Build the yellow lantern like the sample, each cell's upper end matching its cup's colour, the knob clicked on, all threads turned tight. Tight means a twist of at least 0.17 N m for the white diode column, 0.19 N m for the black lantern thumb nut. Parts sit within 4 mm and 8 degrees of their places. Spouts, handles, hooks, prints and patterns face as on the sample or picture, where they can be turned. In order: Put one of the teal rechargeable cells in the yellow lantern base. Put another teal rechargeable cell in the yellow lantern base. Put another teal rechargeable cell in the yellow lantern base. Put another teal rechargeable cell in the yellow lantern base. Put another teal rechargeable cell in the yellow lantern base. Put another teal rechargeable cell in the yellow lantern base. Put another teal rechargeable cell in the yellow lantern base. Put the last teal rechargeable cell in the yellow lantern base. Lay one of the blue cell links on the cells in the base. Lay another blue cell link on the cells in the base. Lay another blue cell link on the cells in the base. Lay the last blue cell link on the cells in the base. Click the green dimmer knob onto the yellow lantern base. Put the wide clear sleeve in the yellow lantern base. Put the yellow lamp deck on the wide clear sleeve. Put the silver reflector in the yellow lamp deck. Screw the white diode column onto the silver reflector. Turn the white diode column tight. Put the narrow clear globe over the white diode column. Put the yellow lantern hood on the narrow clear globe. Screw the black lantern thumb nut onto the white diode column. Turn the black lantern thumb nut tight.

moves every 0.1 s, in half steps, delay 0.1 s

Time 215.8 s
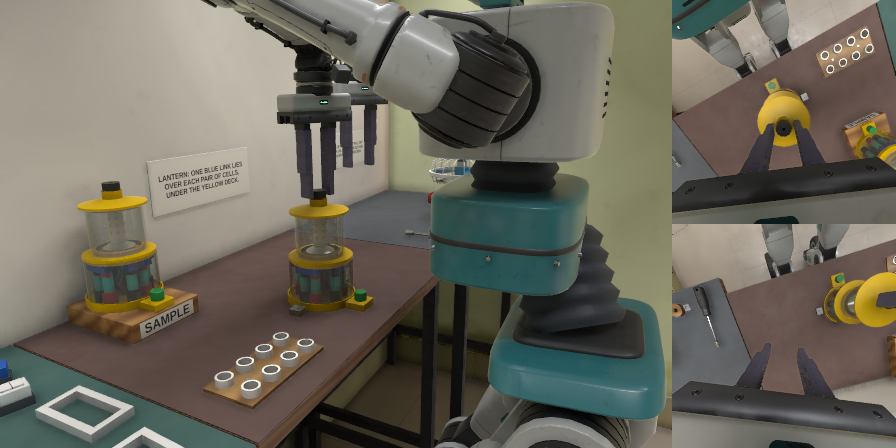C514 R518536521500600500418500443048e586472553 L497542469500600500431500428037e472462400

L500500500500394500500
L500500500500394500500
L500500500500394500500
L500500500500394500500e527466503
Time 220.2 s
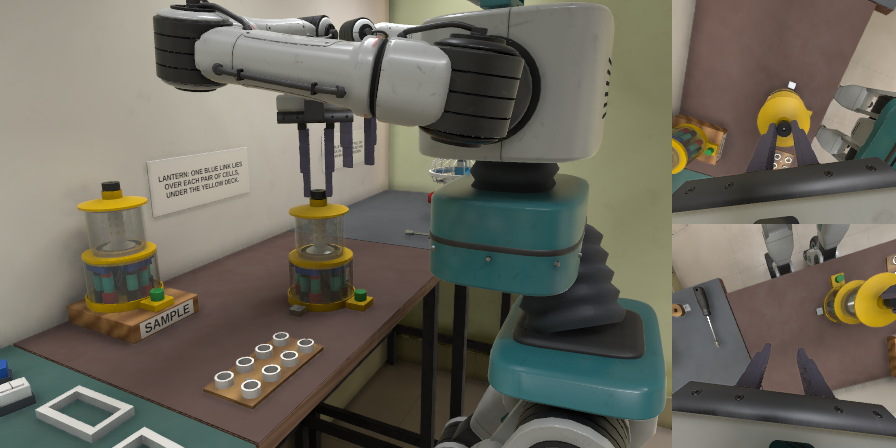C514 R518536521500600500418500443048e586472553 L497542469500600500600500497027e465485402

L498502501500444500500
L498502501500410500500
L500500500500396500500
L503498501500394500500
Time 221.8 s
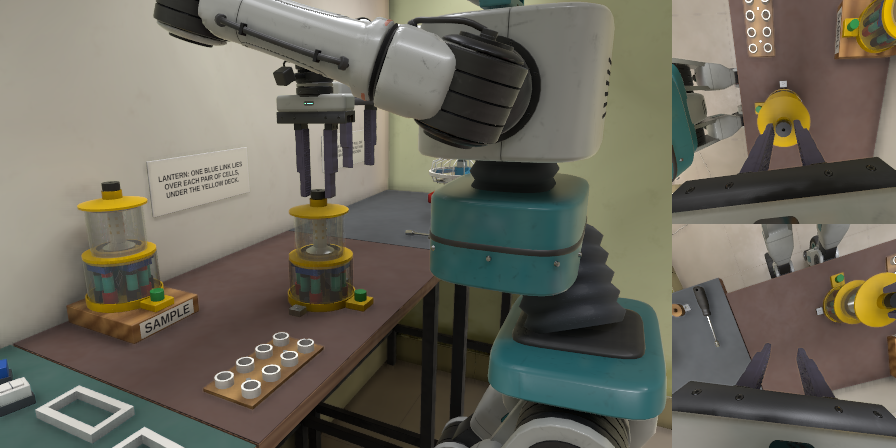C514 R518536521500600500418500443048e586472553 L497542470500600500405500531037e468472400

L500500500500394500500
L500500500500394500500
L500500500500394500500
L500500500500394500500e515470498
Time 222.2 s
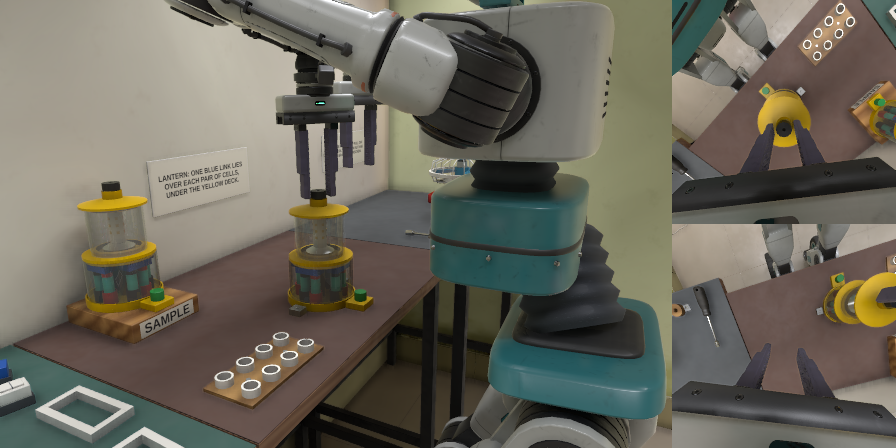C514 R518536521500600500418500443048e586472553 L497543469500600500412500453037e470466400

L500500500500394500500
L500498500500394500500
L500500500500394500500
L500500500500394500500
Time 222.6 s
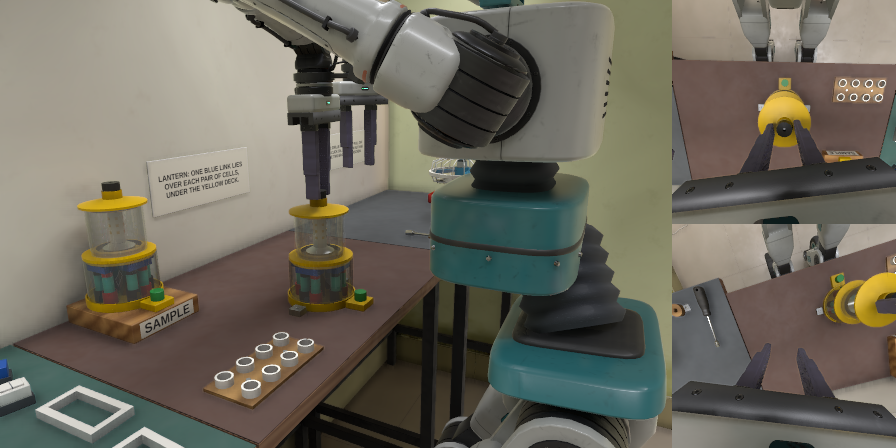C514 R518536521500600500418500443048e586472553 L497542469500600500474500403037e473460400

L500500500498394501500
L500500500498400501486
L500500500500434500500e519476501
L500500500500480500500
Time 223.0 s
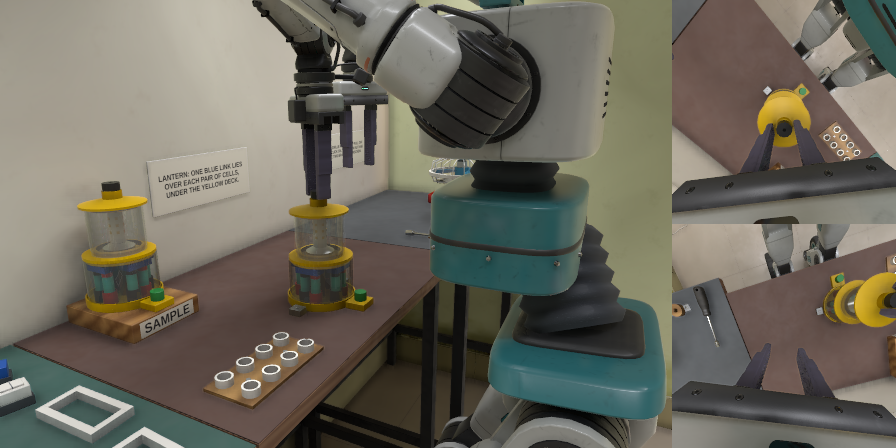C514 R518536521500600500418500443048e586472553 L497543470500600500551500414037e478454400

L500500500500540500500
L498500501500586500500
L498500501500606500500
L498500501500610500495
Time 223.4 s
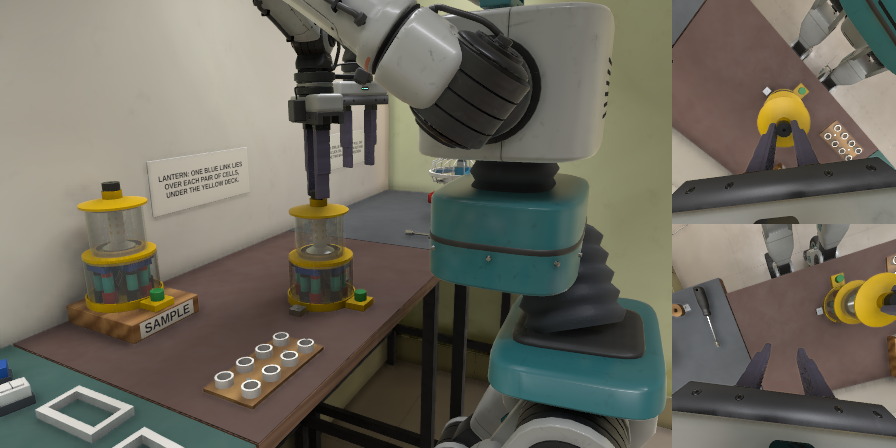C514 R518536521500600500418500443048e586472553 L497542469500600500531500405027e477455400

L498500501502608499500
L498500501500608500500
L498500501500608500500
L498500501502608499500e487524498
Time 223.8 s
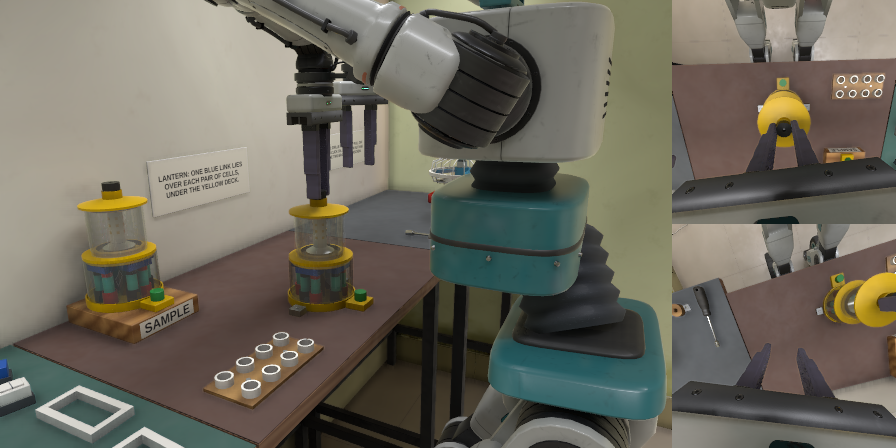C514 R518536521500600500418500443048e586472553 L497543469500600500450499413027e472462400

L498500501500608500500
L498500501500610500500
L498500501499610498500
L498500501500608500500
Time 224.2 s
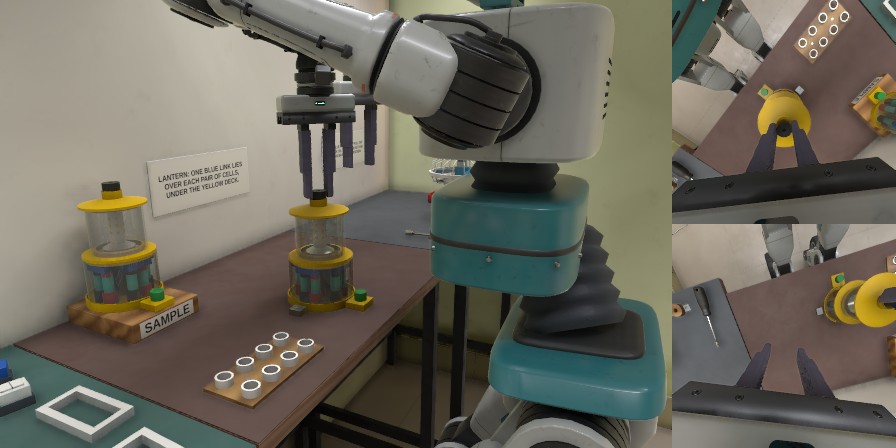C514 R518536521500600500418500443048e586472553 L497543469500600500402500478027e469468400

L498500501500608500500
L498500501499608498500e494516501
L498500501500608500500
L498500501500608500500
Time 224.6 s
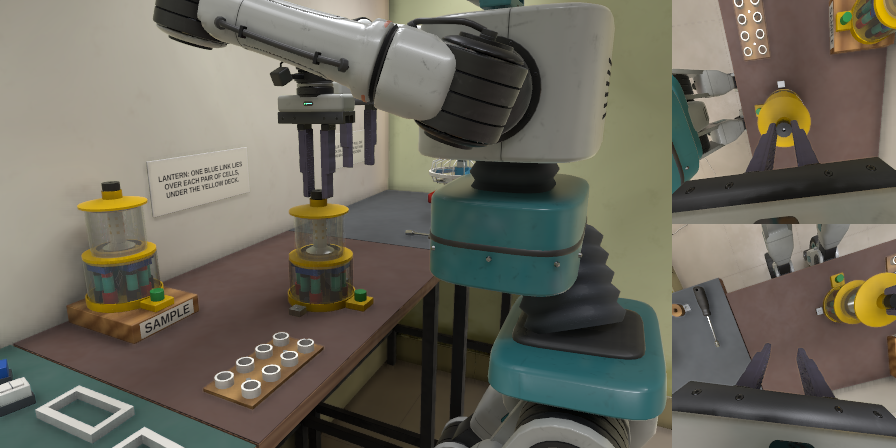C514 R518536521500600500418500443048e586472553 L497543469500600500418500558027e467473400

L498500501499610498500
L498500501500610500500
L498500501500608500500
L498500501500608500500
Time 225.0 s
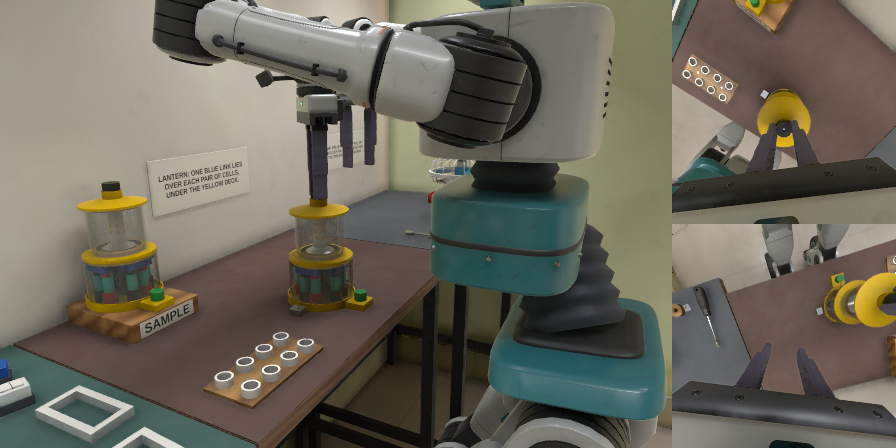C514 R518536521500600500418500443048e586472553 L497543469500600500488500599027e466478401

L498500501500608500500
L498500501500608500500e500512507
L498500501500610500500
L498500501500610500500
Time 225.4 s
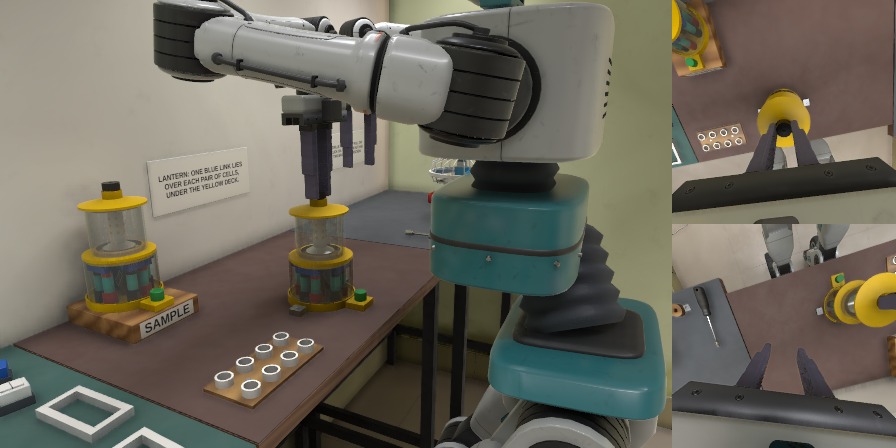C514 R518536521500600500418500443048e586472553 L497543469500600500565500576027e465482402

L498500501500608500500
L498500501500600500500
L498500501500562500500
L498500501500522500500
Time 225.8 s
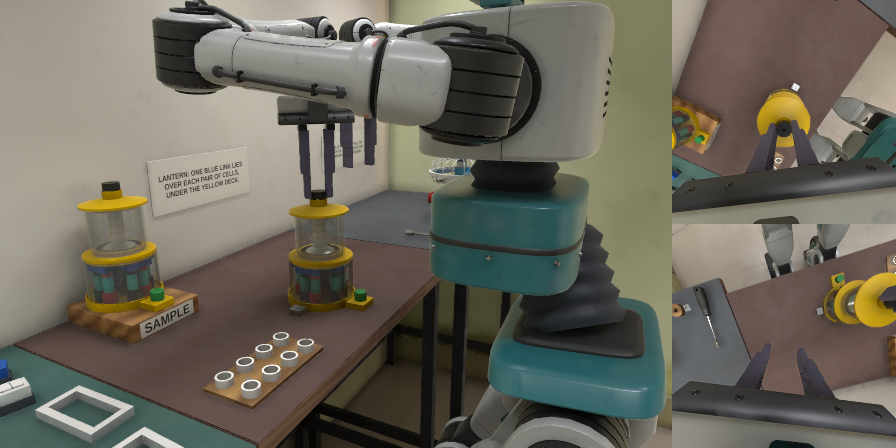C514 R518536521500600500418500443048e586472553 L497543469500600500600500506027e464486402

hold
hold
L500500500500500500500
hold
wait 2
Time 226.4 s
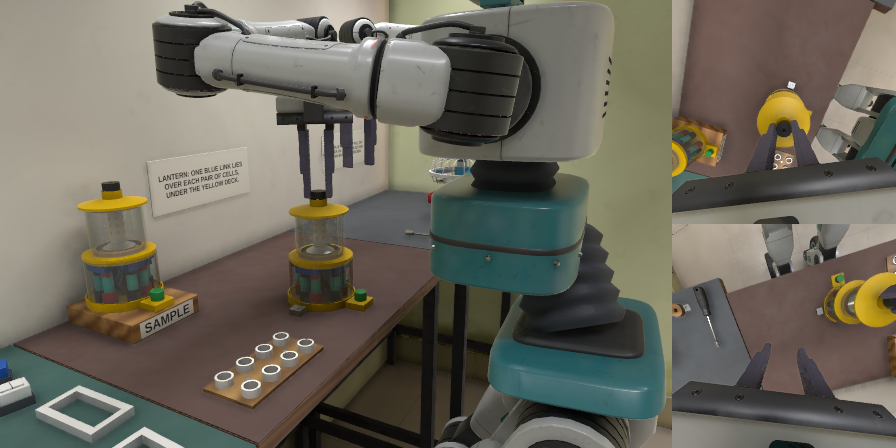C514 R518536521500600500418500443048e586472553 L497543469500600500600500495027e464487402

L498500501500492500510
L498500501500478500500
L498498501500442500500
L498498501500410500500
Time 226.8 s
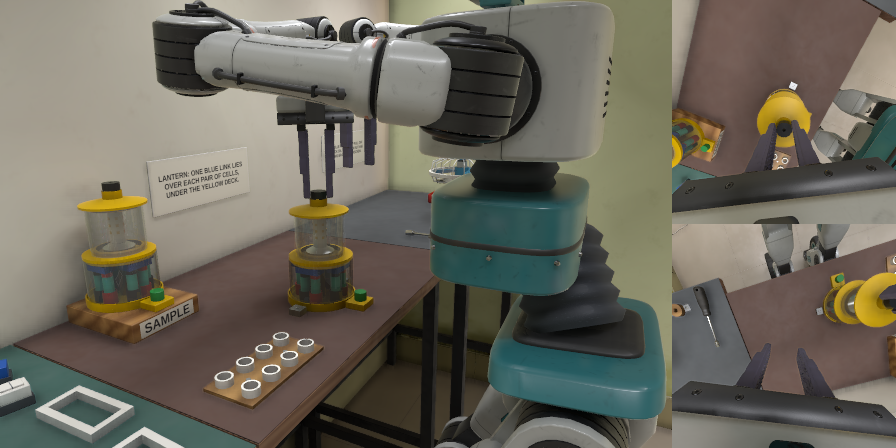C514 R518536521500600500418500443048e586472553 L497543469500600500600500509037e464486402

L502500499500396500500
L502502499498394501500
L500500500500394500500
L501500502500394500500e502482496
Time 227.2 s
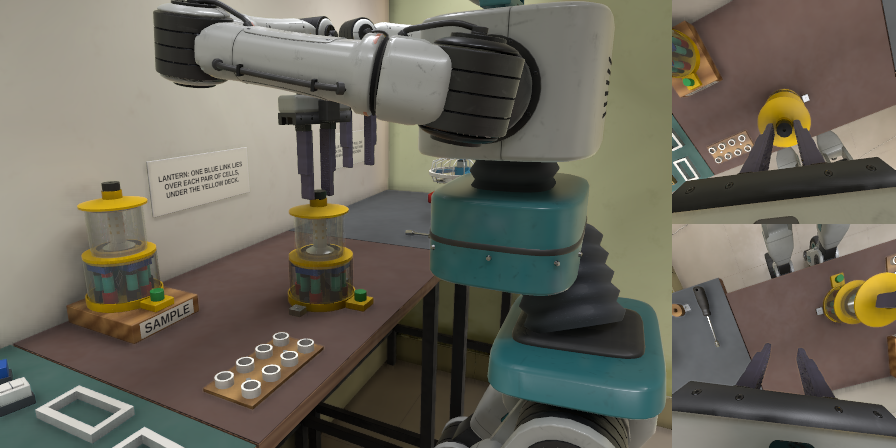C514 R518536521500600500418500443048e586472553 L497543469500600500564500577037e465484402

L500500500500392500500
L500500500500392500500
L500500500500394500500
L500500500500394500500e504478495
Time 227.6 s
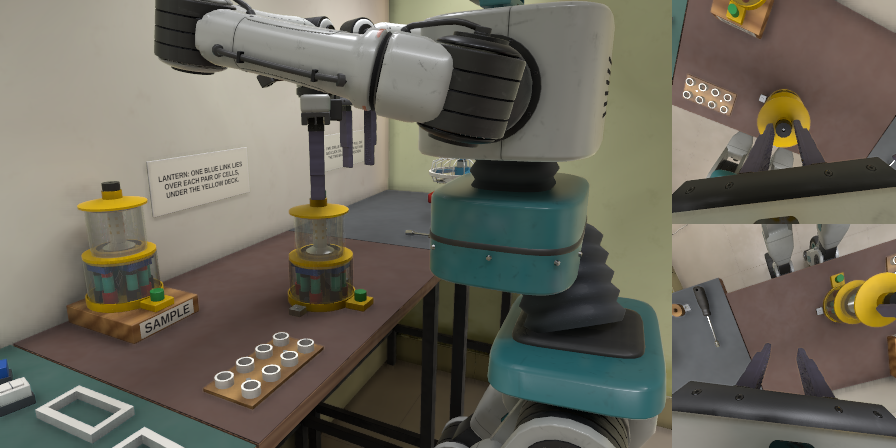C514 R518536521500600500418500443048e586472553 L497543469500600500488500599037e466480402

L502500499500394500500
L500500500500394500500
L500500500502394499500
L500500500500394500500
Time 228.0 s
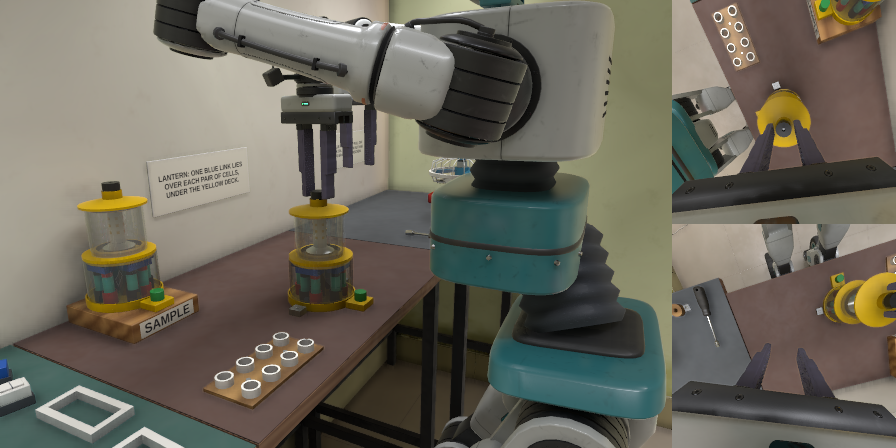C514 R518536521500600500418500443048e586472553 L497543470500600500419500559037e467476401

L500500500500394500500e509476499
L500500500500394500500
L500498500500394500500
L500498500500392500500
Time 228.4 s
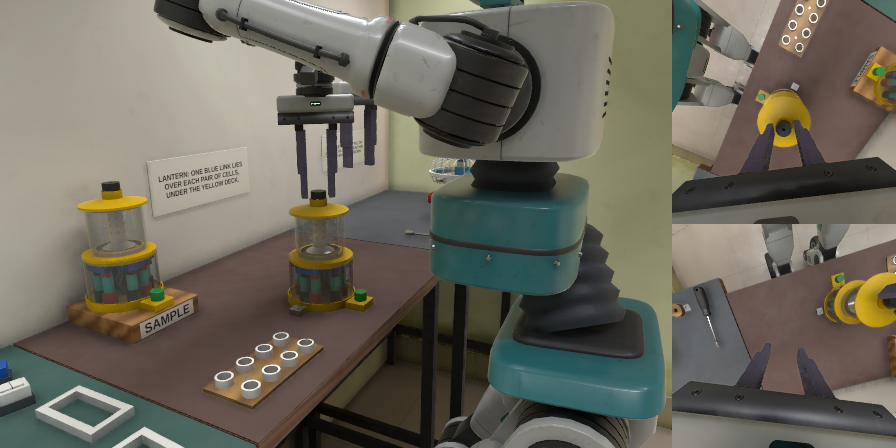C514 R518536521500600500418500443048e586472553 L497543469500600500402500482037e468471400

L500500500500392500500
L500500500500394500500e513470499
L500500500500394500500
R500500500 L500500500500394500500
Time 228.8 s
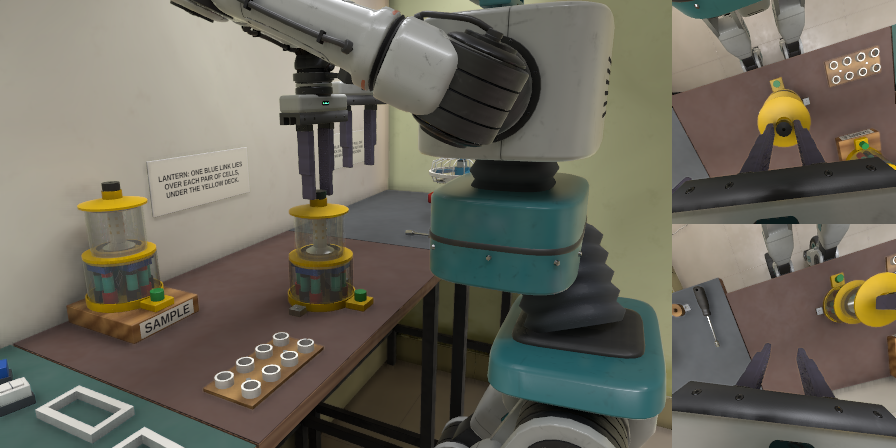C514 R518536521500600500418500443048e586472553 L497542470500600500446500416037e470466400

L500500500500394500500
L500500500498394501500
L502500499498394501500
L500500500500400500486
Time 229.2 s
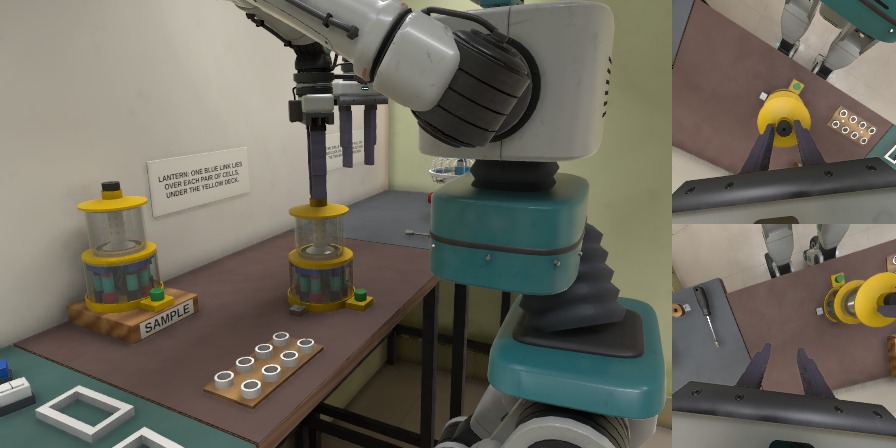C514 R518536521500600500418500443048e586472553 L497543469500600500524500403037e473460400

L500500500500434500500
L500500500500472500500
hold
hold
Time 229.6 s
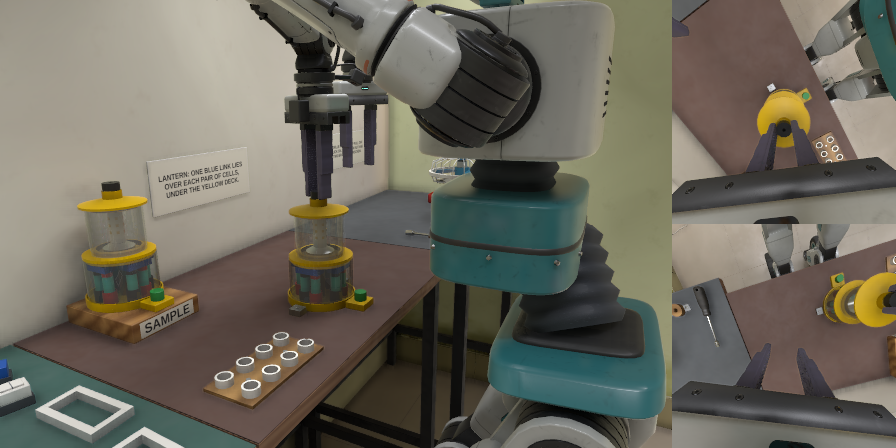C514 R518536521500600500418500443048e586472553 L497543469500600500561500421027e476456400

hold
L498500501500500500496
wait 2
L498500501500546500500e496508500
L498500501500592500500
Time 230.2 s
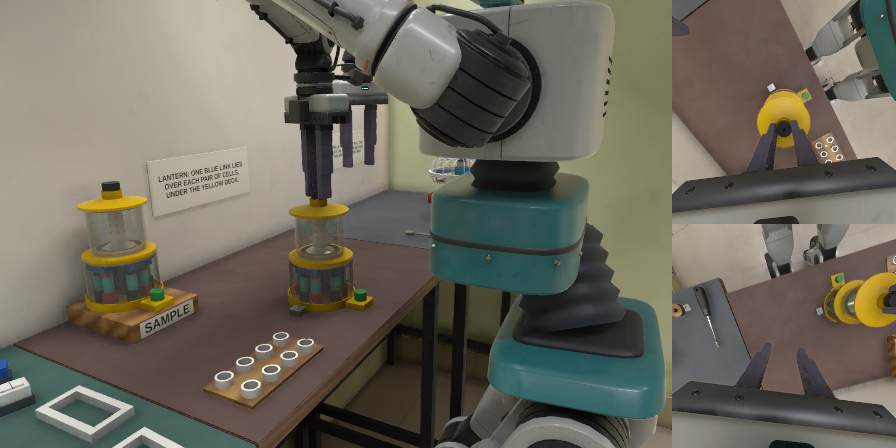C514 R518536521500600500418500443048e586472553 L497543469500600500557500418027e476456400

L498500501500608500500
L498500501500608500500
L498500501500608500500
L498500501500610500500
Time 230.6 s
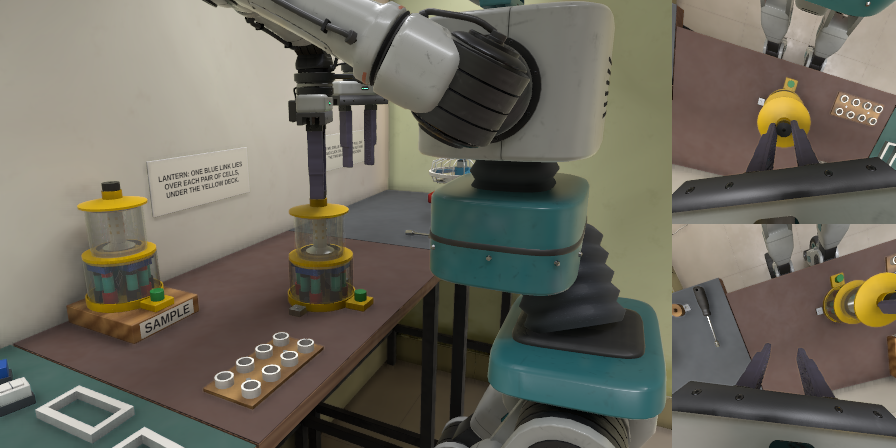C514 R518536521500600500418500443048e586472553 L497543469500600500480500402027e472462400

L498498501500610500500
L498498501500608500500
L498498501502608499500e491520501
L498498501502608499500
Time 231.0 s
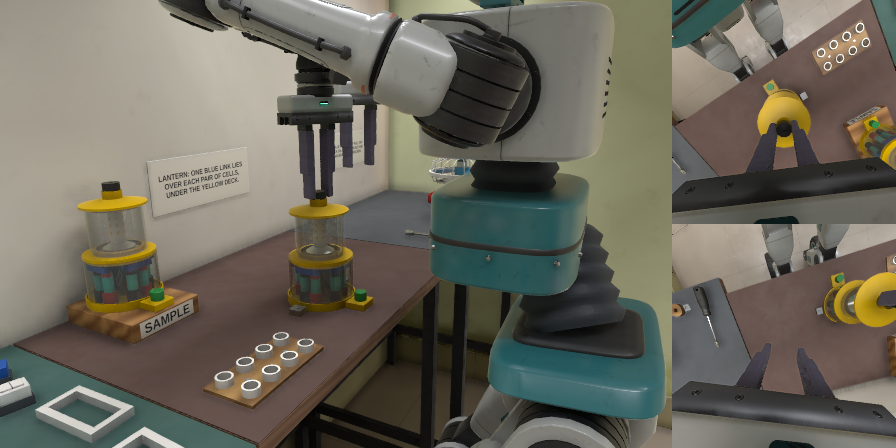C514 R518536521500600500418500443048e586472553 L497543469500600500414500450027e469468400

L498498501500608500500
L498498501499610498500
L498498501499610498500
L498498501499608498500
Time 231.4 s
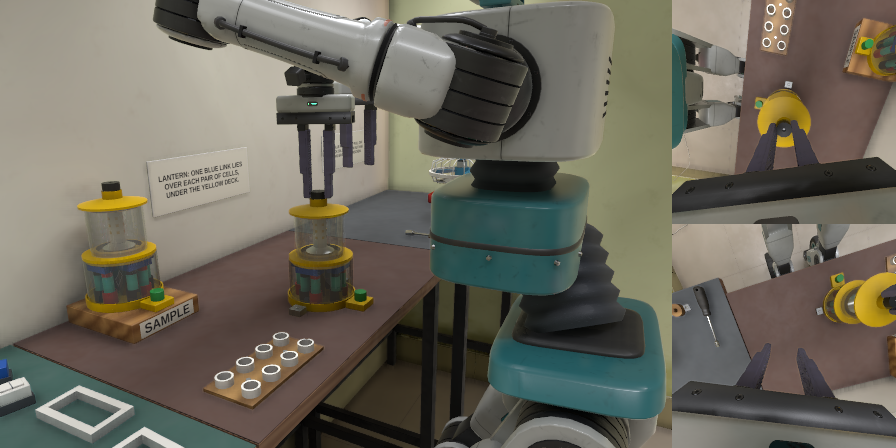C514 R518536521500600500418500443048e586472553 L497543469499600500405500530027e467473401

L498498501499608498500e496514500
L498498501499608498500
L498498501499608498500
L498498501500608500500
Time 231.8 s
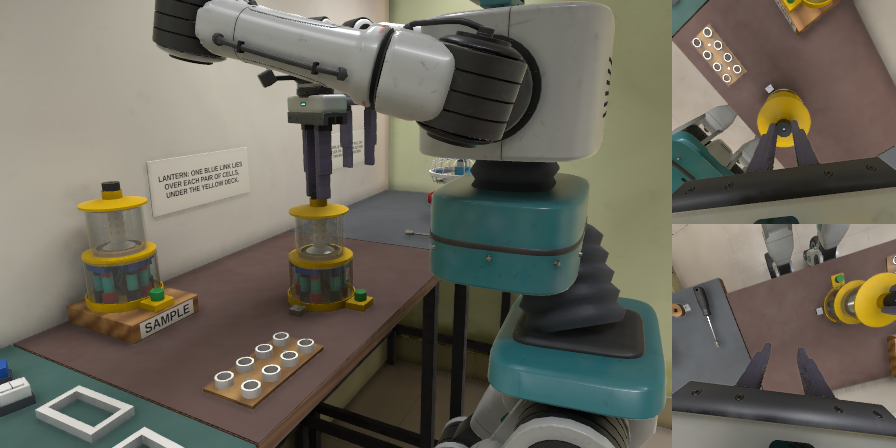C514 R518536521500600500418500443048e586472553 L497543469500600500458500591027e466477401

L498498501500610500500
L498498501498604501500
L498498501498578501500
L498498501500552500500
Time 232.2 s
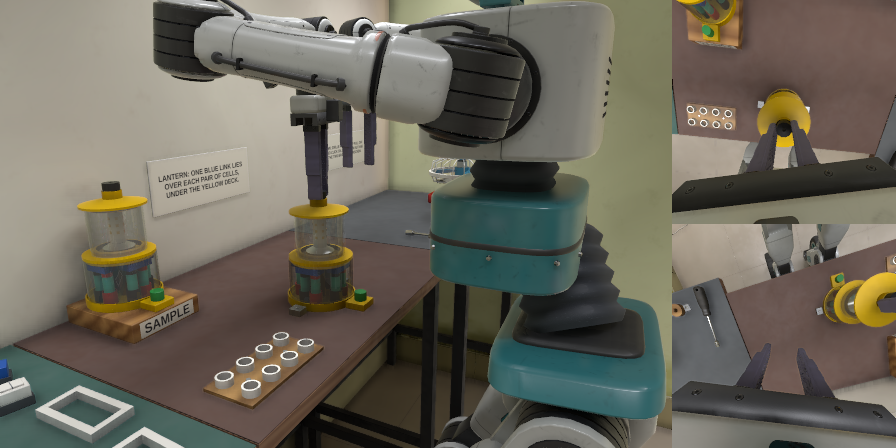C514 R518536521500600500418500443048e586472553 L497543469500600500533500594027e465482402

L500500500500500500500
hold
hold
hold
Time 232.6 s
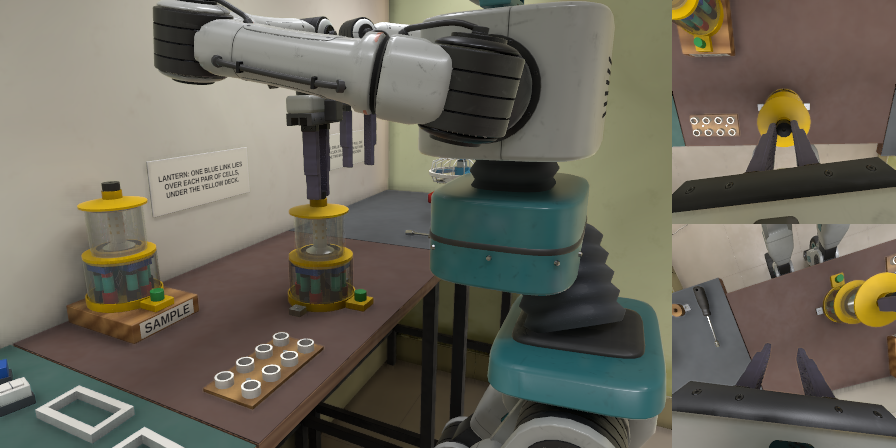C514 R518536521500600500418500443048e586472553 L497543469500600500539500592027e465483402

hold
L500500500500504500500
L500500500500540500500
L500500500500574500500
L500500500500558500500
hold
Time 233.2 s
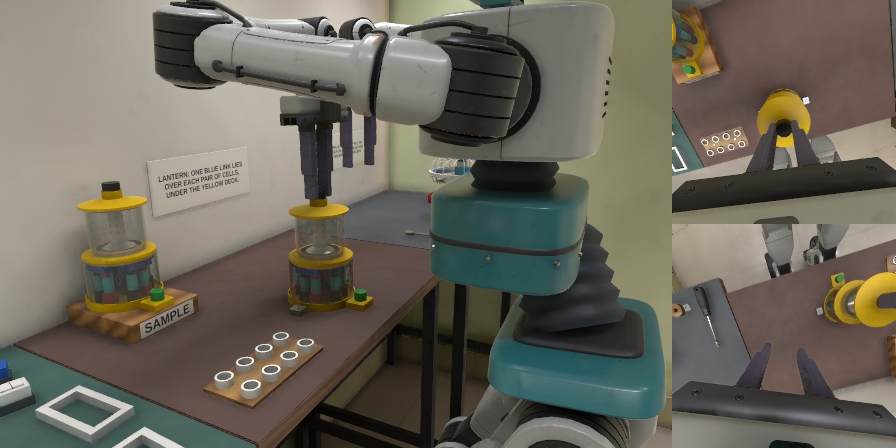C514 R518536521500600500418500443048e586472553 L497543469500600500566500575027e465484402

hold
hold
L500500500500502500490
hold
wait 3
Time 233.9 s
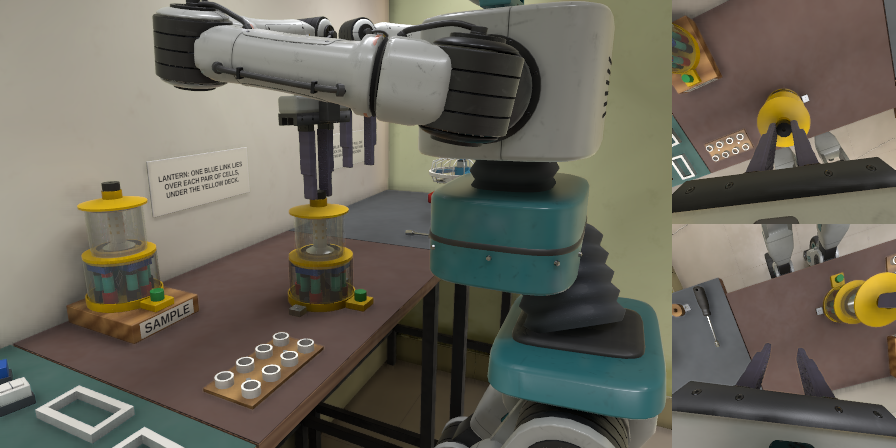C514 R518536521500600500418500443048e586472553 L497543469501600500569500572026e465485402

hold
L500500500500516500500
L500500500500542500500
L500500500500546500500
L500500500500526500500
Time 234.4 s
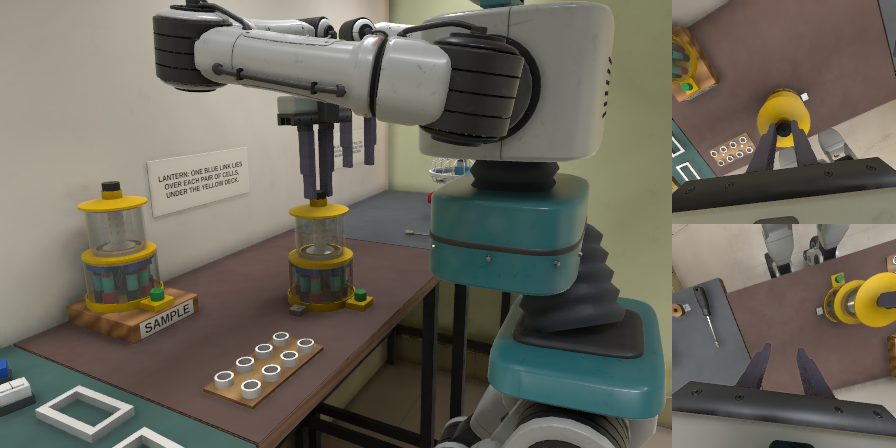C514 R518536521500600500418500443048e586472553 L497543469501600500578500562026e465485402

hold
hold
L500500500500504500511
hold
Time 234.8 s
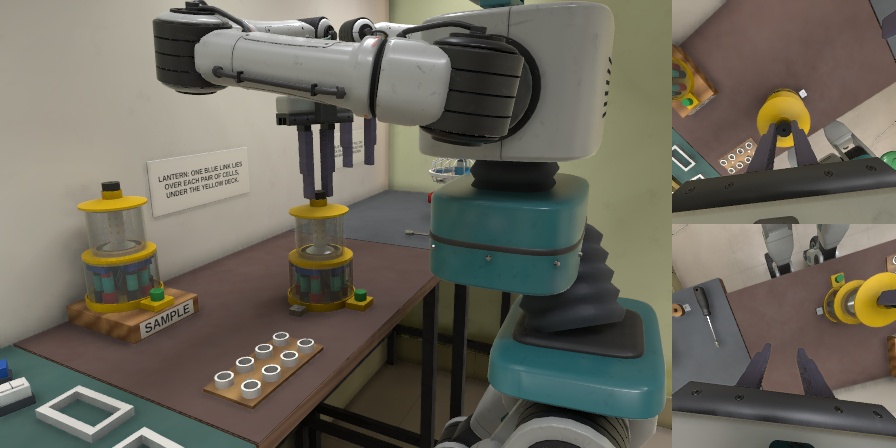C514 R518536521500600500418500443048e586472553 L497543469500600500584500554026e465486402

hold
hold
L500496500500500500500
L498474497500490500500
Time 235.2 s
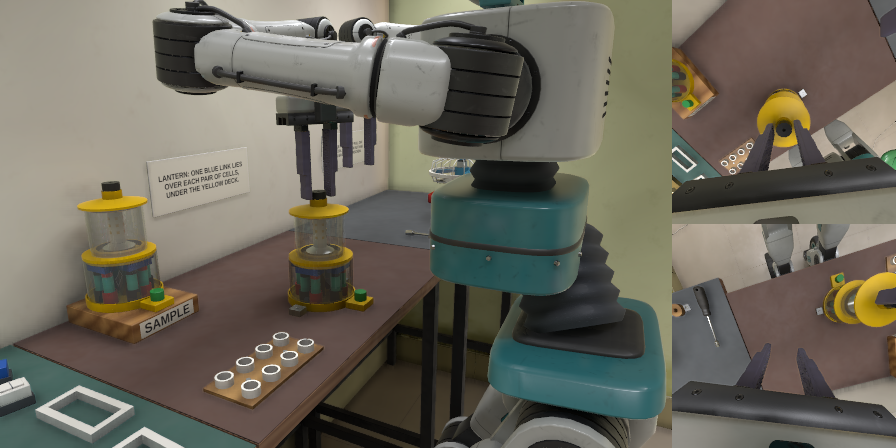C514 R518536521500600500418500443048e586472553 L497543469500600500585500552037e465486403

L494452490500478500500
L481446467500470500500
L467452443500466500540
L458464427500466500540e487476417
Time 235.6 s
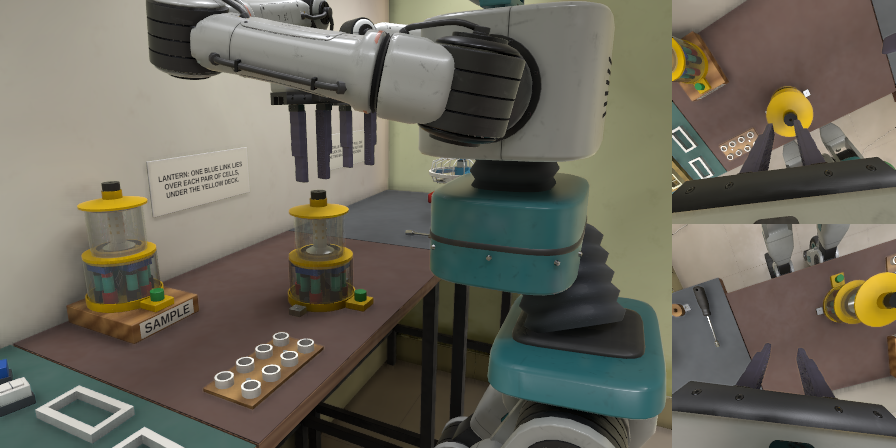C514 R518536521500600500418500443048e586472553 L494533464500600500574500567037e464482399

L454478420500464500540e493468405
L453488419498464501539e499474402
L453496419498464501500
L459506429500468500500
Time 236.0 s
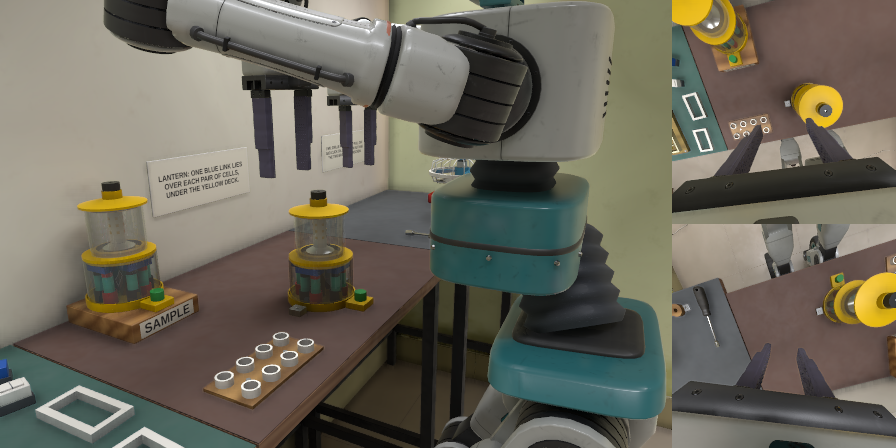C514 R518536521500600500418500443048e586472554 L484529447500600500553500585080e463476378

L468512445499474498500
L483510471497486499500
L495504491
hold
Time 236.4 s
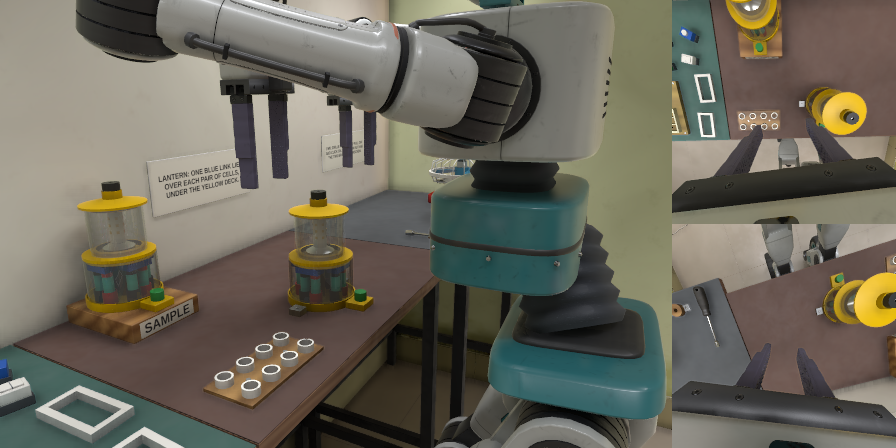C514 R518536521500600500418500443048e586472553 L478530437500600500540499592080e463479365

hold
hold
hold
hold
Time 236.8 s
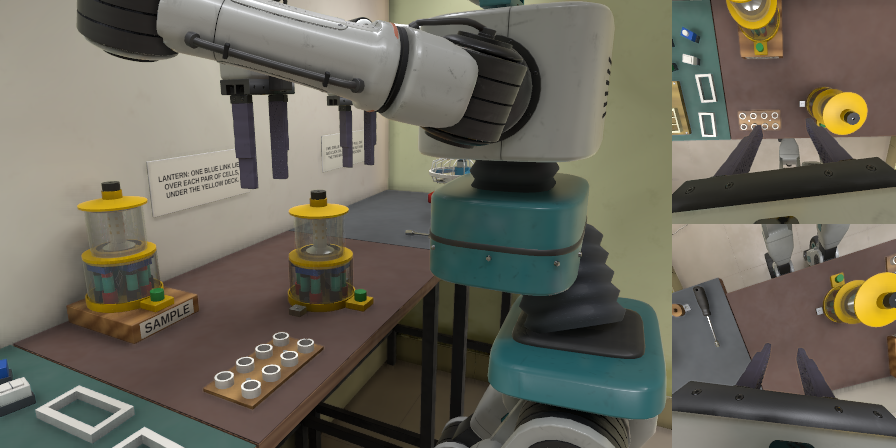C514 R518536521500600500418500443048e586472553 L478530437500600500540500592080e463479365

hold
hold
hold
hold
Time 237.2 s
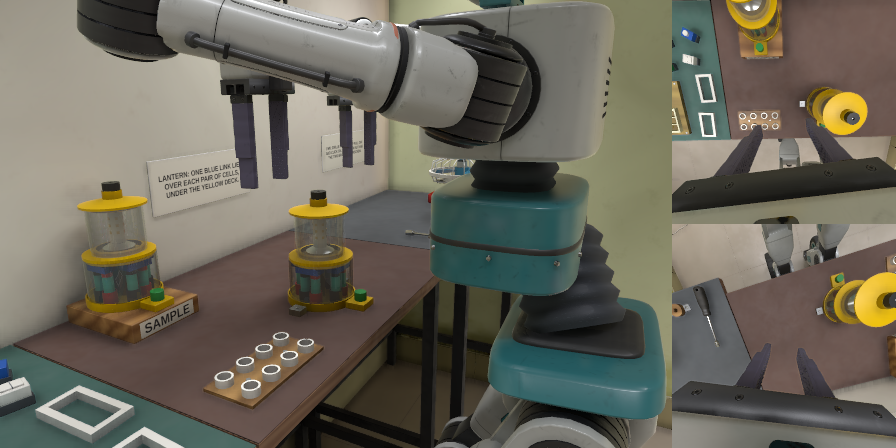C514 R518536521500600500418500443048e586472553 L478530437500600500540500592080e463479365

done
